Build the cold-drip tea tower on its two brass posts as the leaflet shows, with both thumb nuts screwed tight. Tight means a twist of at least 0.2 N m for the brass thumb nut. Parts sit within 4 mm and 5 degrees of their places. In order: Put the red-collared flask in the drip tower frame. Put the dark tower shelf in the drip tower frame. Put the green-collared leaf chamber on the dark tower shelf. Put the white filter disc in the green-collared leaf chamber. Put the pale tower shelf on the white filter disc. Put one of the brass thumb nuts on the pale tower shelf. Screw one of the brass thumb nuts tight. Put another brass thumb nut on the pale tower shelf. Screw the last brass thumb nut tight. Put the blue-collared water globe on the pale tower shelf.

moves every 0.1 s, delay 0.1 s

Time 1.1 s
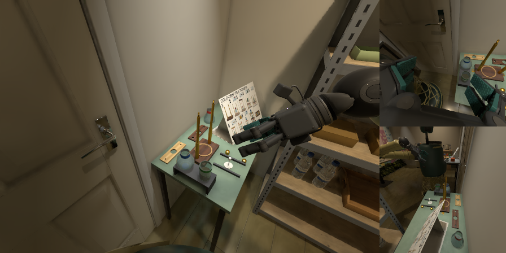C537 R538568327425563517550538578112e664562236 E551537

hold
R500502500
R500508500e500508500
R499516500e500516500
R500523500e500522500
R500525500e500523500
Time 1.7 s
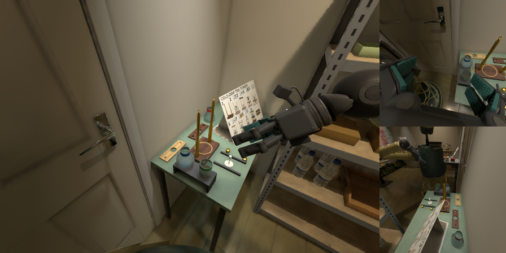C537 R538569327425563517550538578112e664561236 E551537

R499524500e500523500
R499522500e500522500
R500521500e500521500
R500519500e500520500
R500520500e500520500
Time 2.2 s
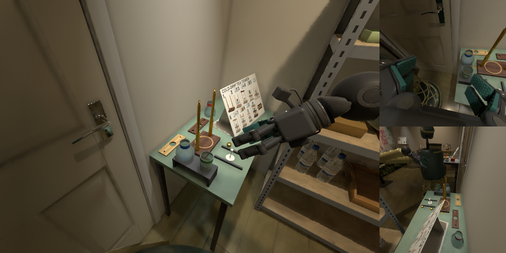C537 R538570327424563517550538578112e664562236 E551537

R499519500e500519500
R499514500e499517501
R500506500e498510502
hold
hold
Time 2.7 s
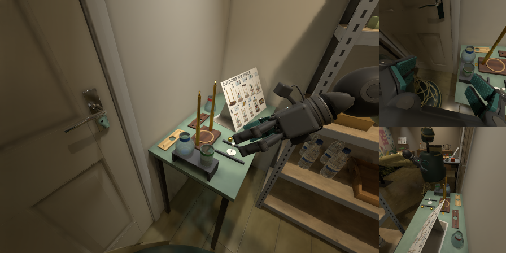C537 R538568327424563517550538578112e663562236 E551537

hold
hold
hold
B500500505
B500500516
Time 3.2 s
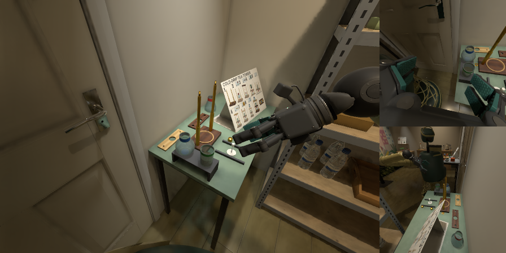C537 R538568327425563517550538578112e664562236 E551537

B500500528
R498501501 B500500539
B500500549
R499500501 B500500558
R499500501 B500500565
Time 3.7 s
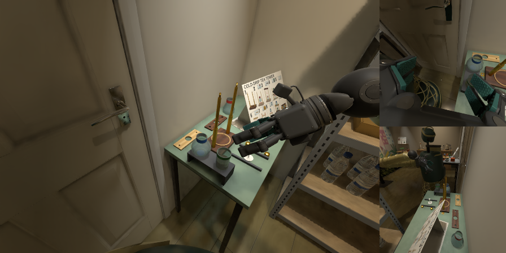C537 R538568328424563517550538578112e664563232 E551537

B500500571
B500500575
B500500577
B500500578
B500500576
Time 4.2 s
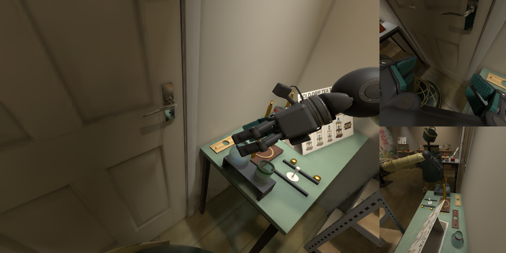C537 R538568328424563517550538578112e664562231 E551537

B500500571
B500500565
B500500558
B500500550
B500500540
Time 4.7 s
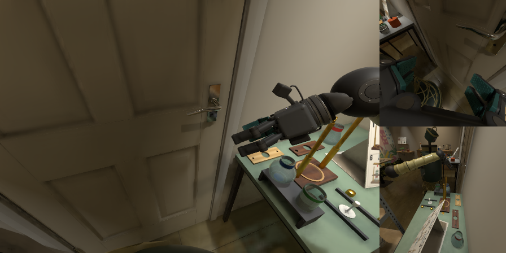C537 R538568328425563517550538578112e664562233 E551537

B500500528
B500500516
R501500499
hold
hold
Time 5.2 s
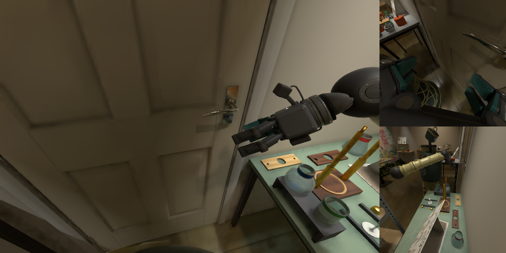C537 R538568328425563517550538578112e664562236 E551537

hold
hold
E487499
E461497
E427495
E396493
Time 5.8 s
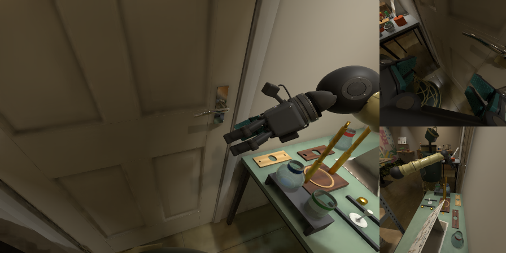C537 R530568330423563511542538582112e663563250 E546536

E374492
E366491
E373492
E394493
E427495
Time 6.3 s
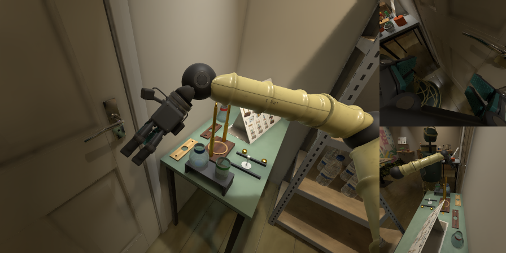C534 R464569325433563461483538591112e618563344 E508534

hold
hold
hold
hold
hold
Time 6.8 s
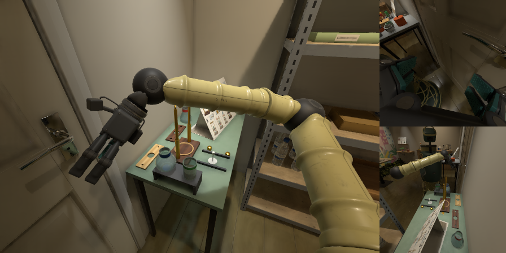C534 R447569316442563449466538586112e595564364 E497533

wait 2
R499503519501509500462
R498507538503519499500
R500508550504524499500
R499509555504527499500
R499510559504529498500
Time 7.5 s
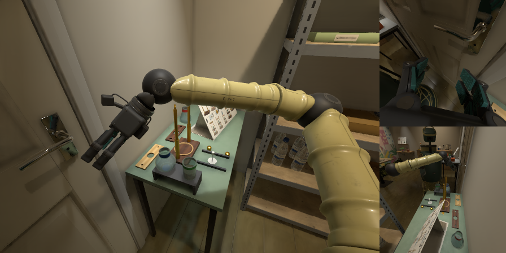C534 R446573333431566469491535593074e602558360 E497533

R500510559504529497500
R500509559504529497500e505463486
R500510558504529497500e498464488
R502510558503529496500e492465490
R503509558503527496500
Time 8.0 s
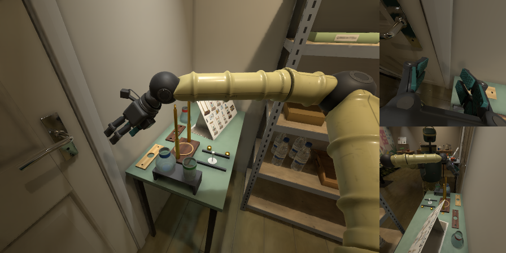C534 R447579364430570511542529586074e607540353 E497533

R504509558503524496500
R507510558502520495500
R511511557502516495500
R515510557502512495500
R519510557501508494500e495507505
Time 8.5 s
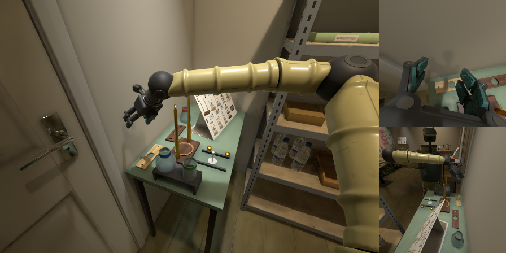C534 R451584395444575536572521566074e600531352 E497533

R521511557501505494500
R523512556500502494500
R525511556500500494500
R526511556500501494500
R527513555500504494500
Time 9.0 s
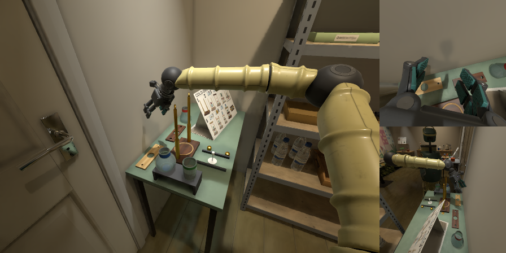C534 R465591429456581539577513562074e598538356 E497533

R527513554500507494500
R527513554500510495500
R528514554499513495500
R528515554499515495500
R527514553498518495500e474508509
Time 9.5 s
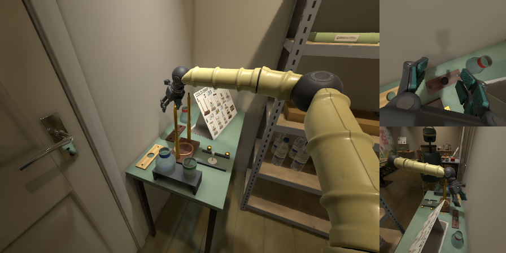C534 R479598456470585542587507548074e592542359 E497533

R527515552498520495500e470510510
R526515550498520495500
R524513545498519496500
R519510536499515497500
R515508528499512498500
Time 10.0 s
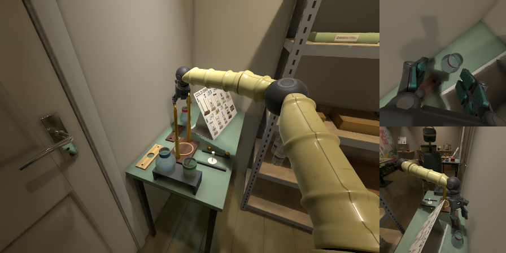C534 R493606483492590544599502514074e573549365 E497533

R510505519500508498500
R505503511500505498500
R502501505
hold
R500499500
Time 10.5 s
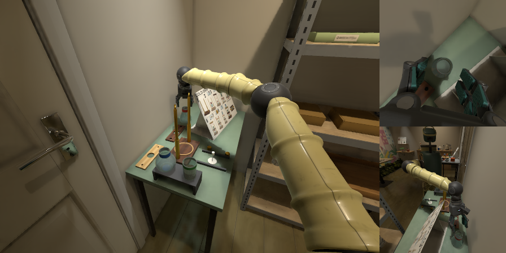C534 R497608489498590543600500506074e567552366 E497533

hold
hold
hold
R502507507
R504515515
R502521519
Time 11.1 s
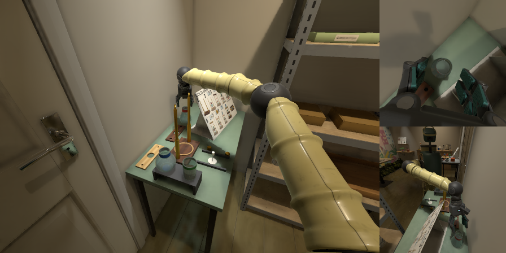C533 R497608491498590544600500506074e566553367 E497533

R500521518
R499515513
R500510509
R500505504
hold
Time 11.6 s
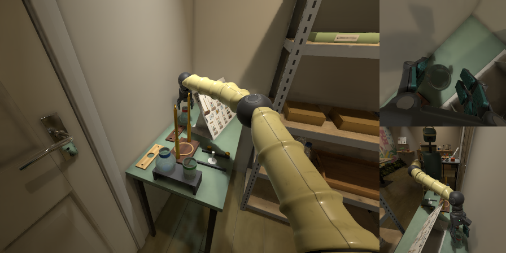C534 R498618499498590543600500506074e557562369 E497533

hold
R500499500
hold
R500500500500501500460
R500499500500501500460
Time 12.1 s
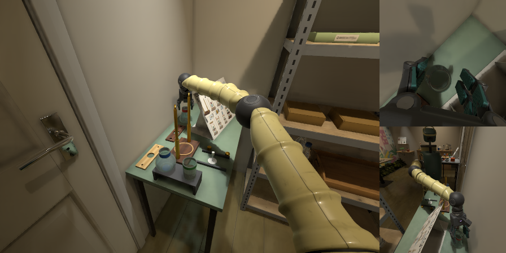C534 R497618499498590544600500506074e557562369 E497533

R499499500500500500460
R500500500500500500460
R500500500500500500490
R500500500500500500490
R500500500500500500490
hold
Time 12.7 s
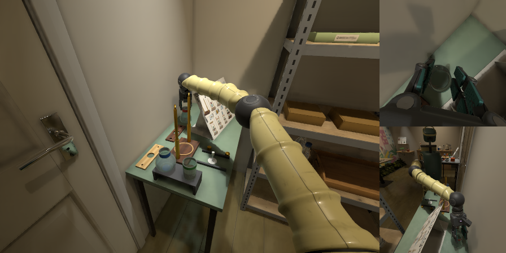C534 R497618499498590544600500505047e556562369 E497533

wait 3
R499490499
R497480495500499500500
R491474479500497500500
R485476462500495500500
R481479452500493500500
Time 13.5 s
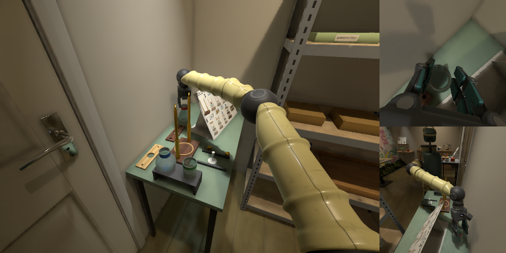C534 R494609490497590544600499509047e564553367 E497533

R478481448499492501500
R478484447499491501500
R480486446499489500500
R482490445499485500500
R484493445498481500500
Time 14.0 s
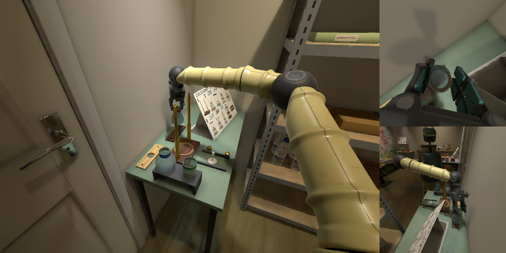C534 R484602465489589544597499525047e578542362 E497533

R487498444498477500500
R489502443499474500500
R492505443499473500500
R498507445499474500500
R510509451499479500500
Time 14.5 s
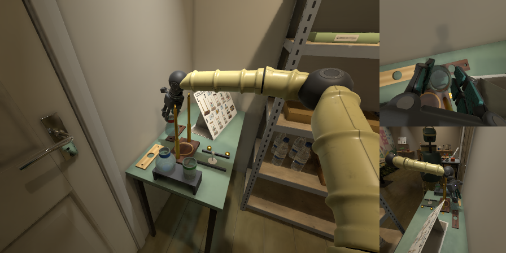C534 R478603434472590534576499565047e596539357 E497533

R522510457499486500500
R531510464499492500500
R534510471e541509483
R527508480
R518505489
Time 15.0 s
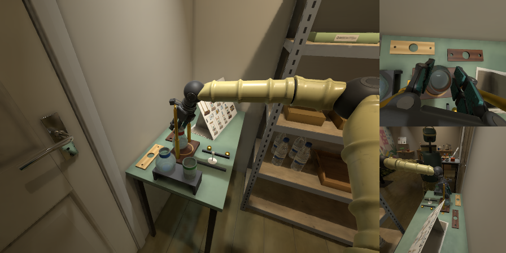C534 R491608414466590529563499577047e617543349 E497533

R508502495499500500500
hold
hold
R500500500
R499499499
hold
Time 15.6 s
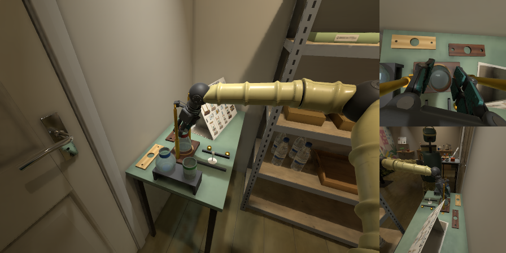C534 R495609412466590528563500577047e622544347 E497533

hold
hold
R500503500
R500506501
R500508500
R500508500
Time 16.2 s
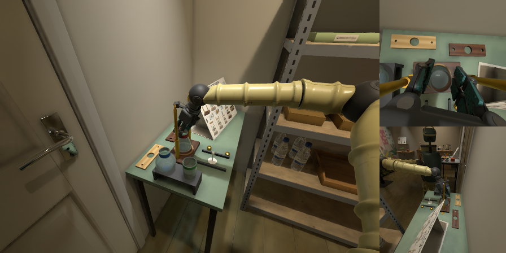C534 R495610412466590528563500577047e622545347 E497533

R500507500
R500504500
hold
R500501499
hold
hold
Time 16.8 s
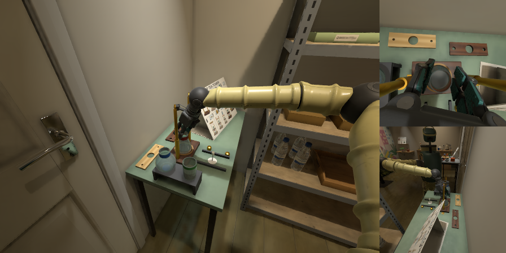C534 R495613412466590528563500577047e622546347 E497533

R500501500500500500515
hold
hold
hold
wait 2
Re498494499
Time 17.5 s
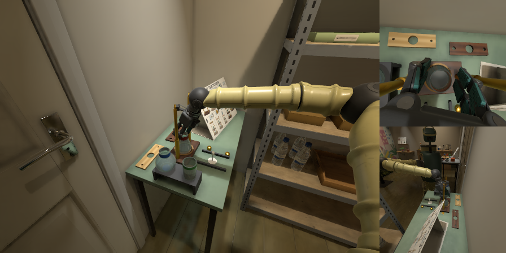C534 R495613412466590528563500577062e622546347 E497533

R499500499e494481496
Re491472494
Re490470493
Re489471493
Re488471493
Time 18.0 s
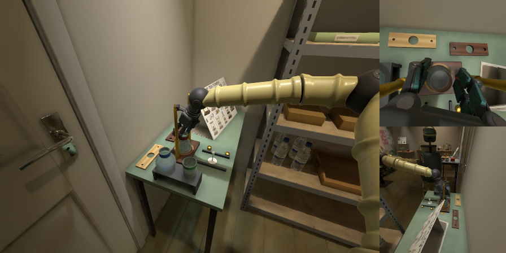C534 R495613412466590528563500577062e618532344 E497533

Re486471493
Re485471492
R500500500e484473492
Re485476492
hold
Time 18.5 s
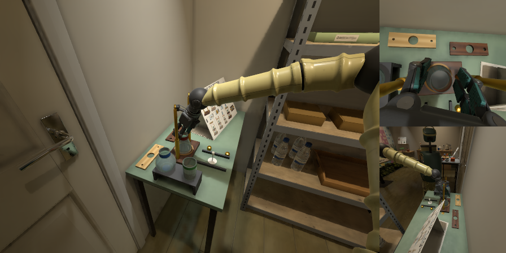C534 R495613412466590528563500577062e612520341 E497533

hold
hold
R505496496
R510491491
R518483486
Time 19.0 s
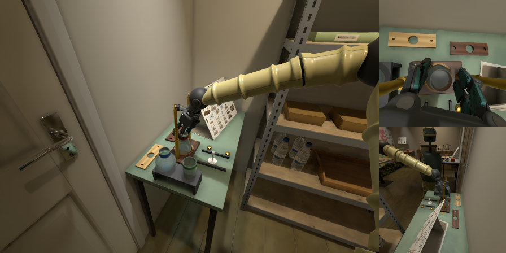C534 R495613412466590528563500577062e611516339 E497533

R522477483500502500500e521485477
R518467488501508501500e514477474
R511460495502515502508
R504454504504521503500
R499449510505525504500
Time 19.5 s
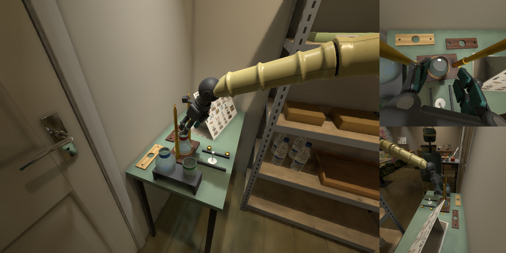C534 R504598406468588534572500569063e619507327 E497533

R496447512506527504500
R496449512507527503500
R490457511508527502500
R481467511509527501500
R466482510511525501500e436476499
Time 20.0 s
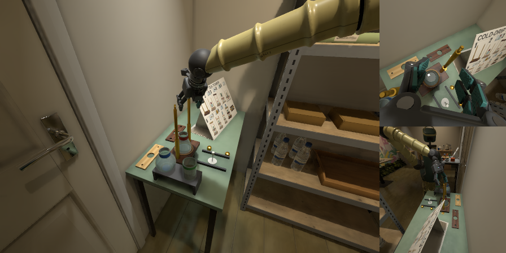C534 R503572412484581556596501526070e602484313 E497533

R457496509512524500500e439495517
R458513511511521500500e432501521
R462525511511518499500e426502516
R471536512509514498500e432507517
R481546516508510498500
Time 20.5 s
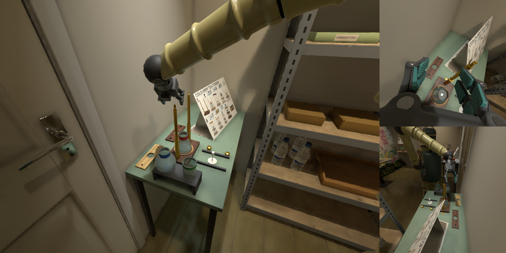C534 R484571417511568572599500484070e567479318 E497533

R490554519506507499500
R493557518506505499500
R494558518506505498500
R494558518505505498500
R494554517504505498500
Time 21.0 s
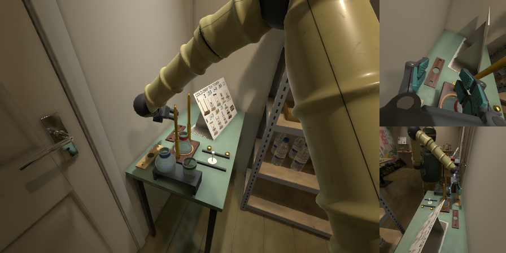C534 R477602429526558577595500469070e538495334 E497533

R496548515504504498500
R496539512504503499500e474529516
R497531509503503499500
R497521505
R498513503501501499500
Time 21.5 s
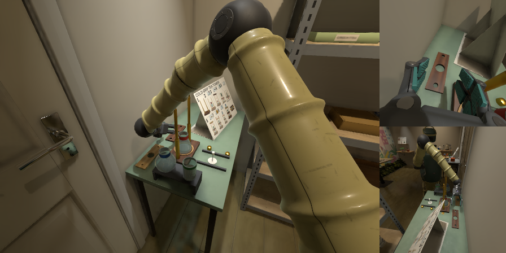C534 R476622435532552579592500462070e527508341 E497533

R500506502501500500500
hold
hold
hold
hold
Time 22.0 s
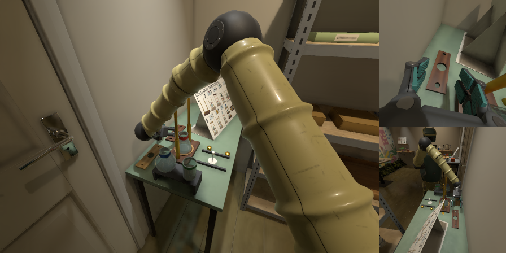C534 R475626436533551579592500461070e525510343 E497533

R502507504
R504516508
R505523510
R505523509
R503518507
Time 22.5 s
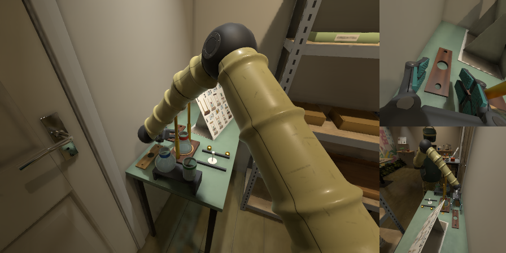C534 R477633440533552579592500461070e524515346 E497533

R501512505
R501506501
hold
hold
R500500500
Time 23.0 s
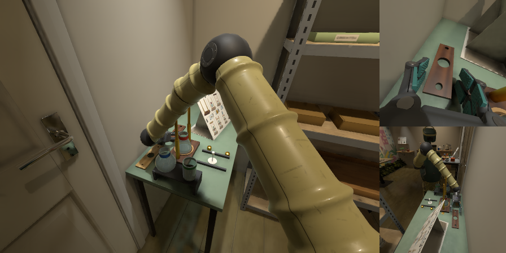C534 R478638442533551579592500461070e524520349 E497533

R500500500500500500460
R500500500500500500460
R500499500500500500460
R500500500500500500490
R500500500500500500490
R500500500500500500490
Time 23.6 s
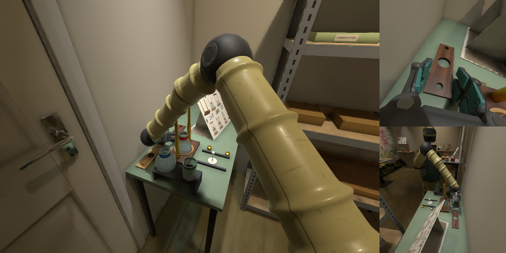C534 R478638442533552579592500461057e524520348 E497533

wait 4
R500490500
R499478499e502484491
R498463493500501500500
R497454487500502500500
R497447484500502500500
